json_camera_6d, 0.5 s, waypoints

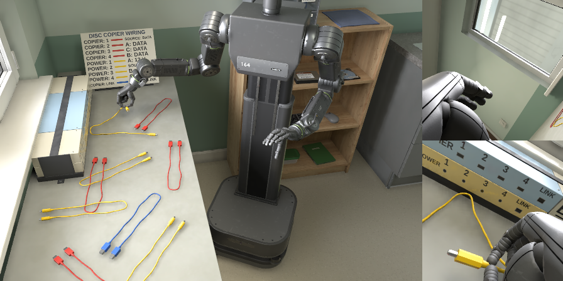R -382 -146 1685, -1 91 41, -100 3 -8, 0, tips 13 31 91, 16 42 92, 6 38 53, -8 36 47, -18 35 43. L 215 33 1337, -54 81 -24, 50 53 68, 81, tips 13 10 103, 18 -89 104, 3 -90 105, -11 -90 102, -24 -88 86. Base. Camera 1783, 1 -79 -62
{"right": {"position": [-0.382, -0.146, 1.685], "rotation": [0.084, 0.407, -0.910, -0.996, 0.028, -0.080], "gripper": 0.000, "thumb": [0.013, 0.031, 0.091], "index": [0.016, 0.042, 0.092], "middle": [0.006, 0.038, 0.053], "ring": [-0.008, 0.036, 0.047], "little": [-0.018, 0.035, 0.043]}, "left": {"position": [0.215, 0.033, 1.337], "rotation": [-0.677, -0.252, 0.691, 0.498, 0.534, 0.683], "gripper": 0.081, "thumb": [0.013, 0.010, 0.103], "index": [0.018, -0.089, 0.104], "middle": [0.003, -0.090, 0.105], "ring": [-0.011, -0.090, 0.102], "little": [-0.024, -0.088, 0.086]}, "base": [0.000, 0.000, 0.000]}

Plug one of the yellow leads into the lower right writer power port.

{"right": {"position": [-0.433, -0.192, 1.746], "rotation": [-0.492, 0.317, -0.811, -0.858, -0.333, 0.390], "gripper": 0.000, "thumb": [0.017, 0.048, 0.079], "index": [0.020, 0.027, 0.079], "middle": [0.006, 0.037, 0.053], "ring": [-0.008, 0.036, 0.047], "little": [-0.018, 0.034, 0.043]}, "left": {"position": [0.215, 0.033, 1.337], "rotation": [-0.677, -0.252, 0.692, 0.499, 0.533, 0.683], "gripper": 0.081, "thumb": [0.013, 0.010, 0.103], "index": [0.018, -0.089, 0.104], "middle": [0.003, -0.090, 0.105], "ring": [-0.011, -0.090, 0.102], "little": [-0.024, -0.088, 0.086]}, "base": [0.000, 0.000, 0.001]}
